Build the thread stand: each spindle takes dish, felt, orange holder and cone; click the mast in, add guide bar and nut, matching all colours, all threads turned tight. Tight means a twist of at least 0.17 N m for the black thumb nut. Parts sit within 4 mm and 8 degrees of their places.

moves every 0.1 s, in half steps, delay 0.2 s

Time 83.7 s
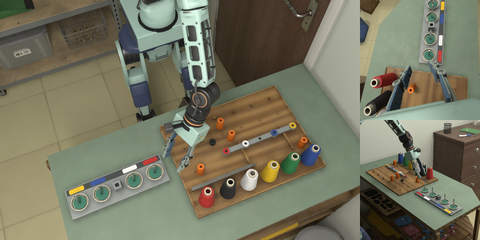C560 R492776369466589470432499573056e498647446

R579520505500504500500
R561522504
R533522501
R511518501
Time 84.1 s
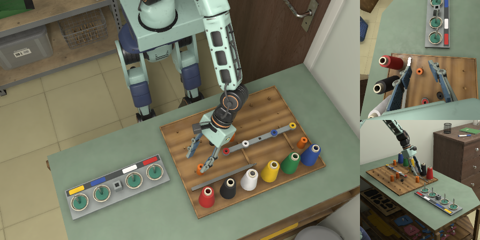C560 R510780370465589471435499576056e507653445

R500510500
hold
hold
hold
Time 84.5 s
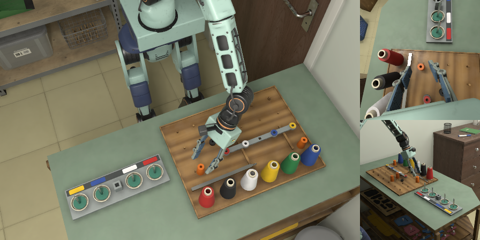C560 R513783370465589471434499576056e511656444

hold
R500522500500500500484
R500542500
R501544498
R500532500
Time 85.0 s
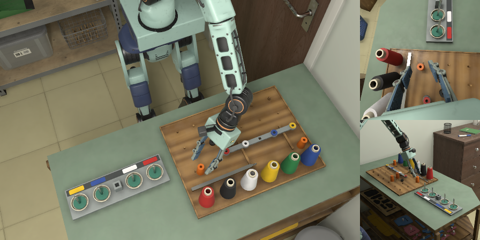C560 R513784370465589471434499575055e511656443

R500518500
hold
hold
hold
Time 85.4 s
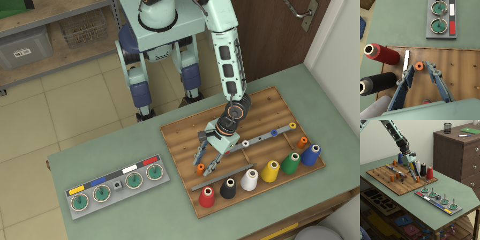C560 R513792370465589471434499575040e514661441

hold
R498500499500500500479
hold
R500500500
hold
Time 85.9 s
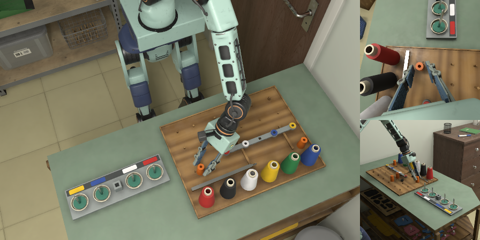C560 R513792370465589471434499575034e514661441

hold
hold
R500496500
R498476499
R494452499
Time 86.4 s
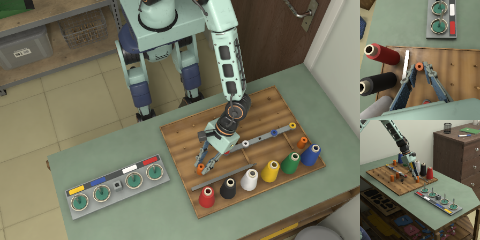C560 R513792370465589471434499575024e514661441

R476438494
R453434487
R427446480500502500500
R409460475
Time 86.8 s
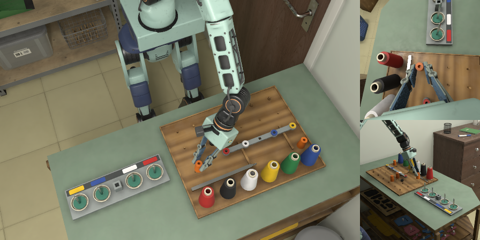C560 R509781369465589470434499575024e510655443

R401476474
R399484473
R398486470500502500500
R398486470
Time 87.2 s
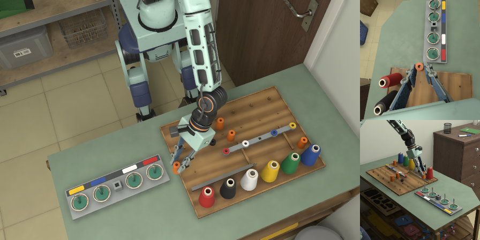C560 R490774364465589471435500576024e498649444

R400488471
R399488473499502502500
R399488473
R399488473
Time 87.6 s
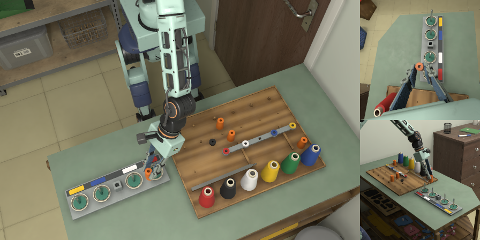C560 R468771357465589472436500577024e487648442

R399488473
R399488473
R399488473500502500500
R398488472
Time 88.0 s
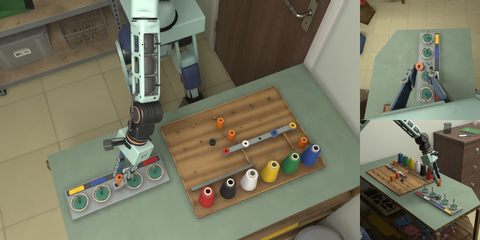C560 R446768351465589472436499577024e475649439

R398488470
R399492473
R415504476
R431516480497502501500
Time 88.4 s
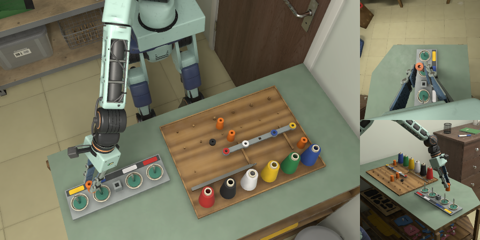C560 R426766346465590473437499578024e462653437

R461520489
R485518494499500502500
R498512499
hold
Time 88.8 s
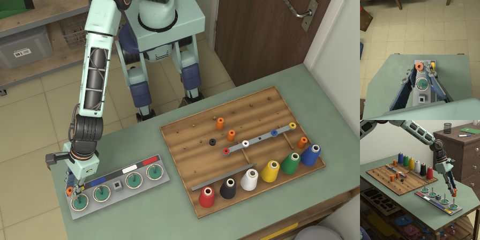C560 R411769342465589472438500578024e453658434

hold
hold
hold
R498508499501500498500
R498514499
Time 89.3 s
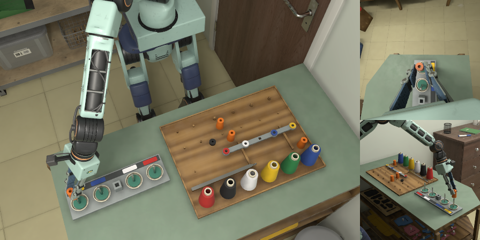C560 R411770342464589472438499578024e454659433

R498520499
R500522500
R500530500
R500540500
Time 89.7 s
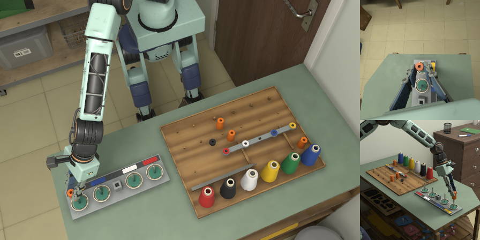C560 R411774342465590473438499578024e453661432

R500554500
R500556500
R500546500
R500528500
